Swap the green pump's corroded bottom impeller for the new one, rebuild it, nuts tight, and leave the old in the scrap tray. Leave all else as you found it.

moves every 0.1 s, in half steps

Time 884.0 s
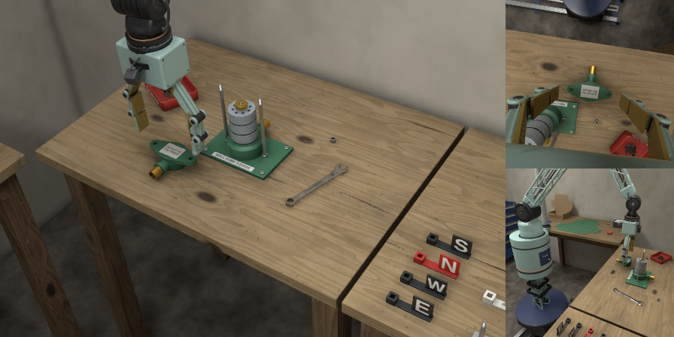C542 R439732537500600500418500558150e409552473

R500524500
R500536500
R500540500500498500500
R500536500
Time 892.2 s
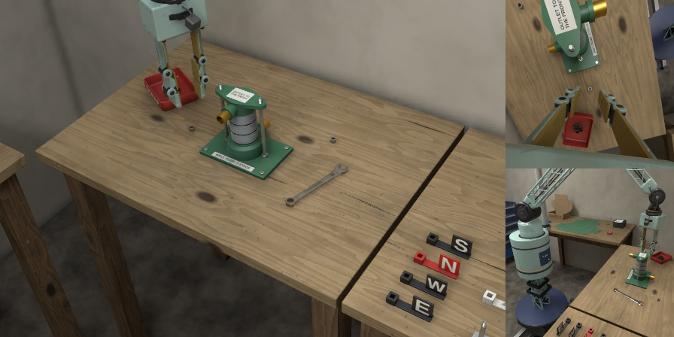C542 R448725564500600498416499446040e411562482

R491576505504460499500
R496552503504472499500
R498530500502486500500
R500512500502494500500
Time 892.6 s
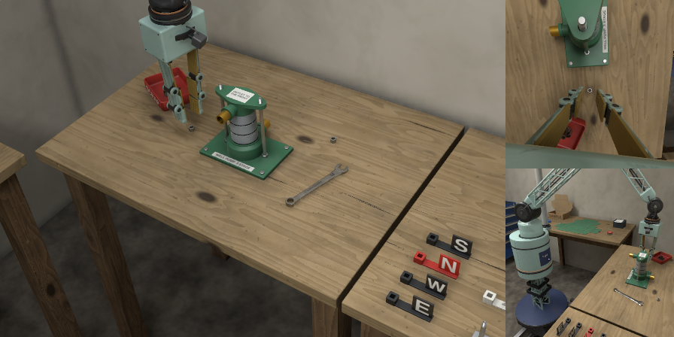C542 R447735565500600499427500432034e412568487

hold
hold
hold
hold
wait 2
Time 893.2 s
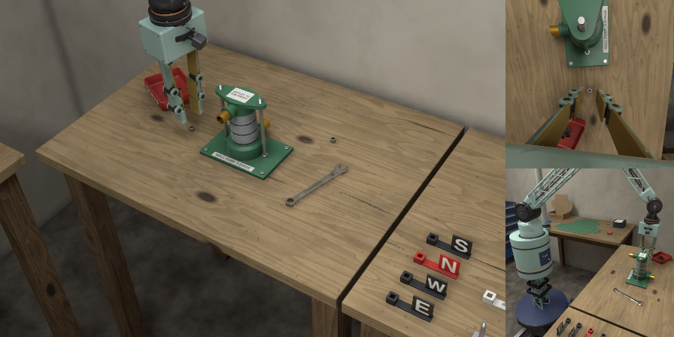C542 R447735565501600500427500431034e412568487

R500512500500500500493
R500524500500500500487
R500538500
R500540500
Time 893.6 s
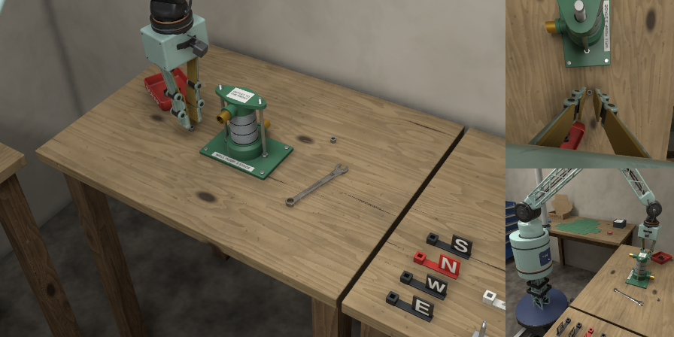C542 R447741565500600500427500431021e413571489

R500534500
R500522500
R500510500
hold
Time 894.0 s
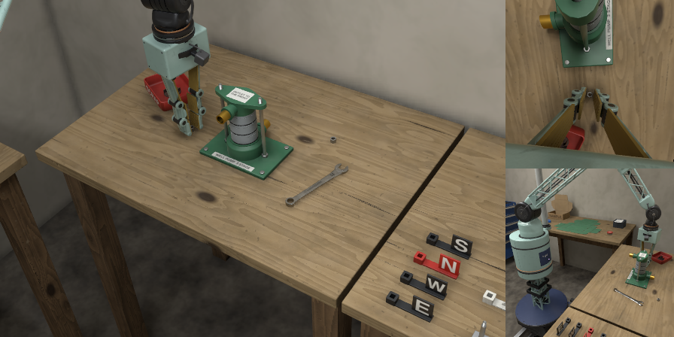C542 R447745565500600500427500431021e414574491

hold
R500500498500500500479
hold
R500500500
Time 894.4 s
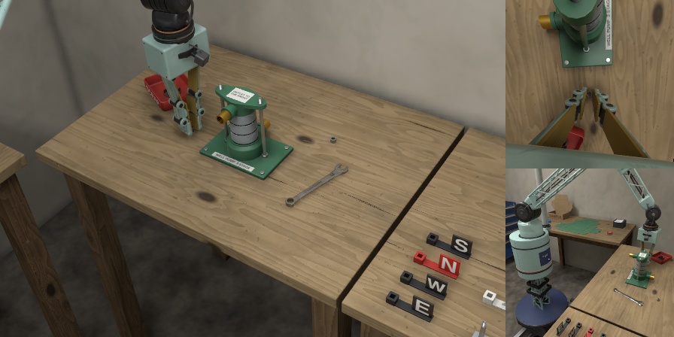C542 R447745565500600500427500431012e414574491

hold
hold
hold
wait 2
R500488500500498500500
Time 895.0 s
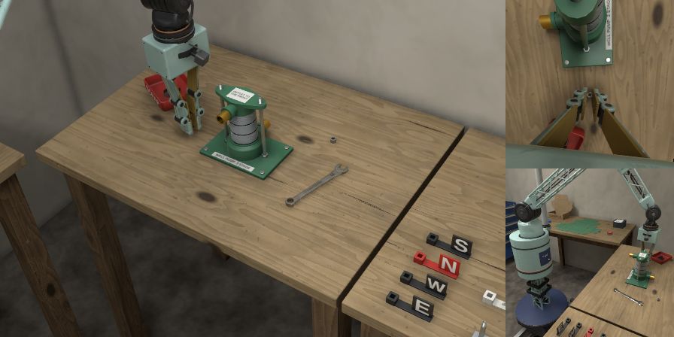C542 R447745565500600500427500431011e414574491

R502472500500490500500
R502446498500470500500
R506426497498450502500
R509410495498438502500
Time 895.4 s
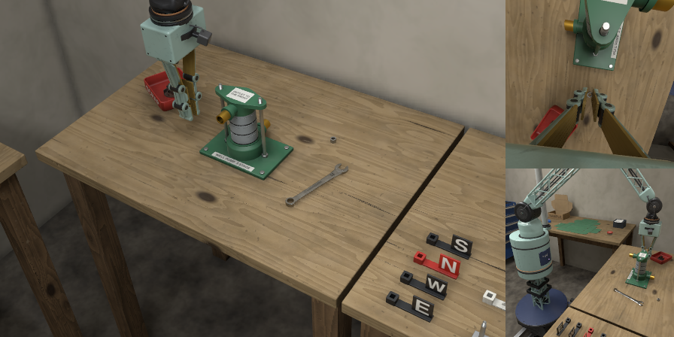C542 R448732564500600500449501414011e413567487

R515406490498432500500
R520406483498430500500
R528408480498430500500
R537414477498430500500
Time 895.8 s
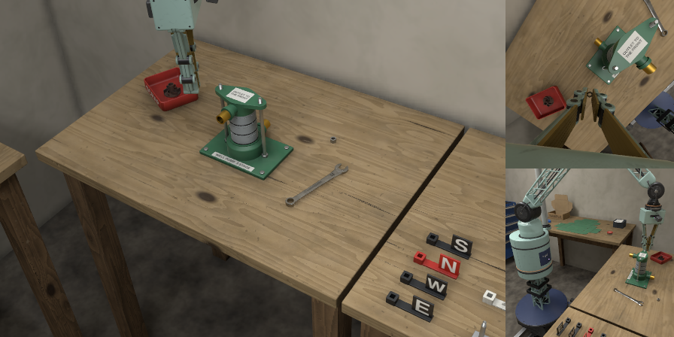C542 R453712561500600501499501400011e411557477

R545420472498430500500
R554428464498430500500
R559444459498432500500
R555472462498442500500
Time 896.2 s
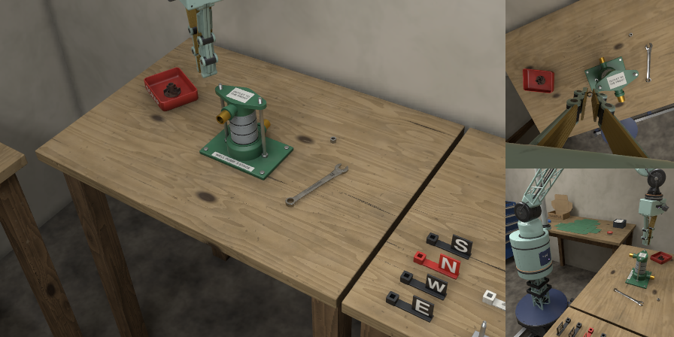C542 R464697553500600501549501413011e414549467

R544500470498454500500
R528520482498468498500
R511524492498482498500
R502516498500492498500
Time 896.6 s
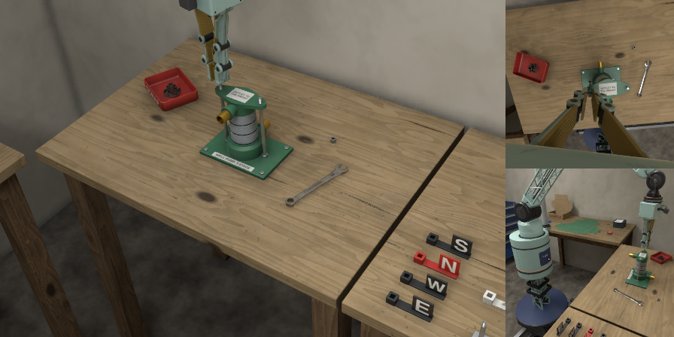C542 R469700549499600500565501424011e419550465

R500506500
hold
hold
hold
hold
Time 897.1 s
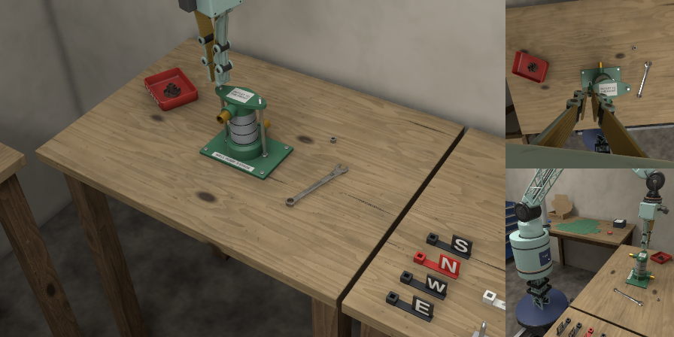C542 R469701549500600500566500425011e418550465

hold
R500502500
R500506500500498500500
R500508502
R500508502
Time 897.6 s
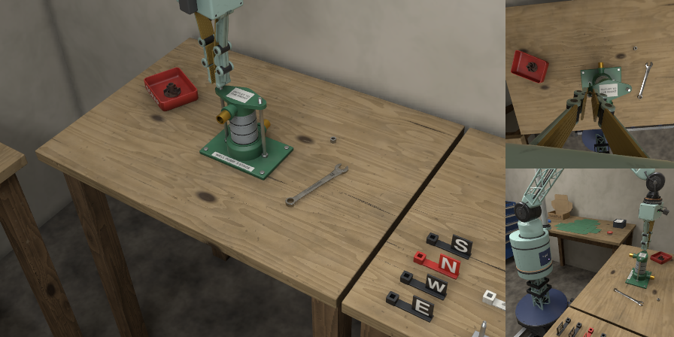C542 R469702549500600500567500425011e419551466

R500508500
R500508500
R500508500
R500508500
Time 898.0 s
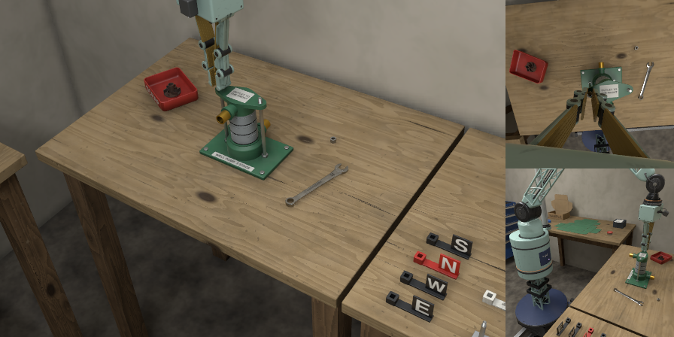C542 R469704549500600500567500425011e419551467

R500506500
R500504500
hold
hold
R500504500500534498500
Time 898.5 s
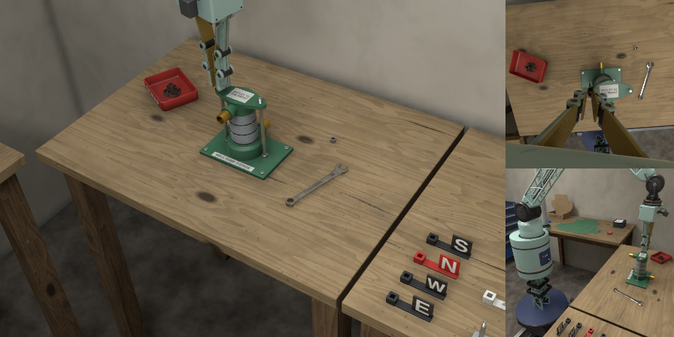C542 R469704549500600500565500424011e419552467

R500504500500568500500
R500504500500582500500
R500504500500582500500
R500504500500582500500
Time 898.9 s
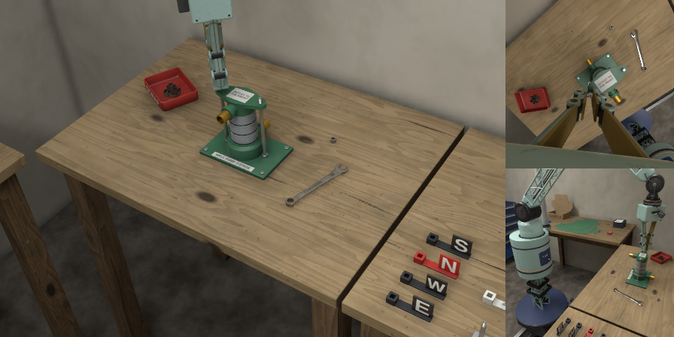C542 R469704549500600500510500401011e419551467

R500504500500582500500
R500504500500582500500
R500504500500582500500
R500504500500582500500
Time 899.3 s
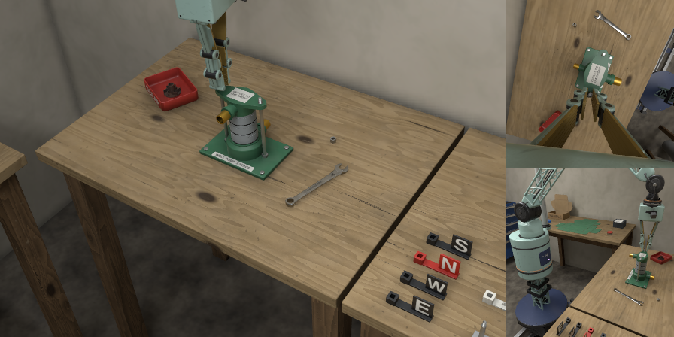C542 R469704549500600500451500413011e419552467

R500504500500582500500
R500504500500582500500
R500504500500582500500
R500504500500582500500
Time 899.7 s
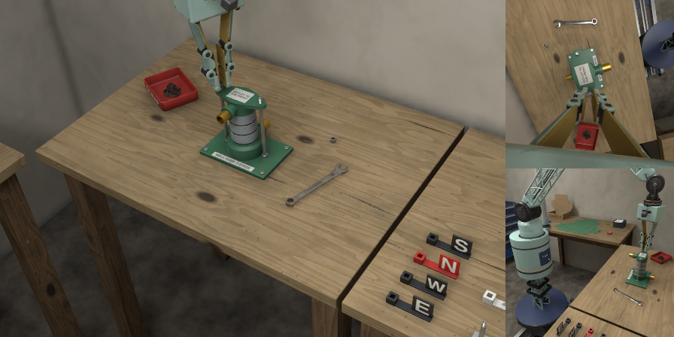C542 R469704549500600500410500457011e419552467

R500504500500582500500
R500502500500584500500
R500502500502582500500
R500502500502582500500
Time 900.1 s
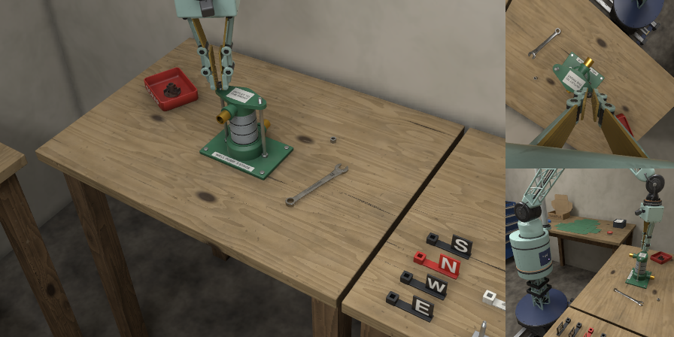C542 R469704549500600500401500517011e419552467

R500502500500582500500
R500502500500582502500
R500502500500582500500
R500502500500580500500
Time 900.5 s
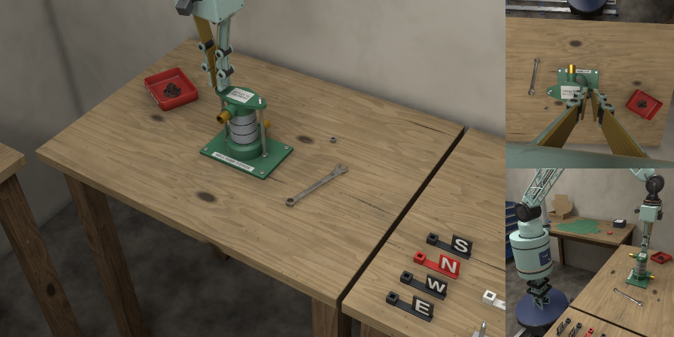C542 R469704549500600500430500571011e419552467

R500502500500580500500
R500502500500580502500
R500502500500582500500
R500502500500582500500
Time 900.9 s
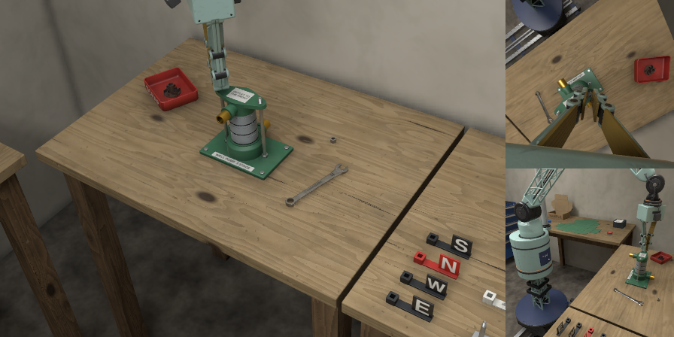C542 R469704549500600500484500599011e419552467

R500502500500580500500
R500502500500580500500
R500502500500580500500
R500502500500582500500
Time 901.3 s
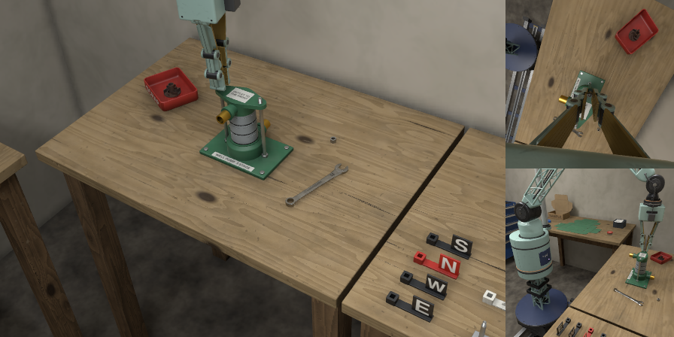C542 R469704549500600500543500590011e419552467

R500502500500582500500
R500502500502580500500
R500502500502580500500
R500502500500582500500
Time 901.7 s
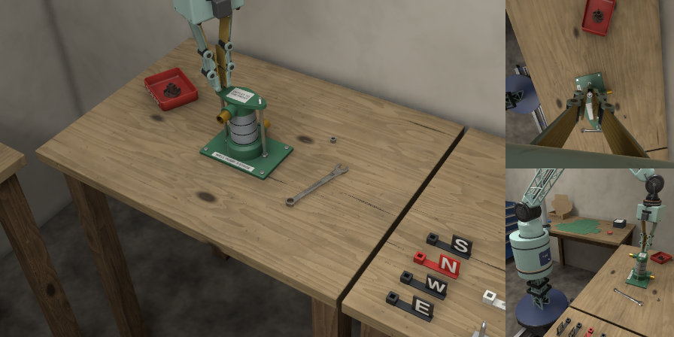C542 R469704549500600500587500549011e419551467

R500502500500580500500
R500502500500580500500
R500502500500582500500
R500502500500582500500
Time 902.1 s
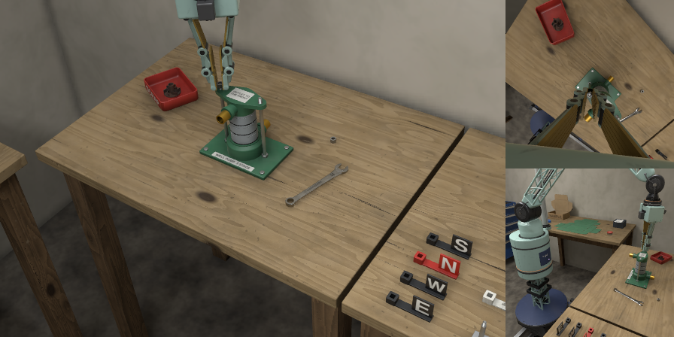C542 R469704549500600500599500489011e419552467

R500502500500562500510
R500502500500530500500
hold
hold
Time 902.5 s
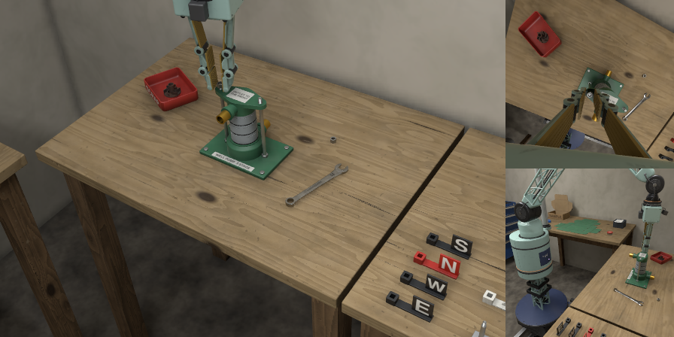C542 R469705549500600500595500469022e419552467

R500496500
R500494500
R500494500500480500500
R500498500500448500500
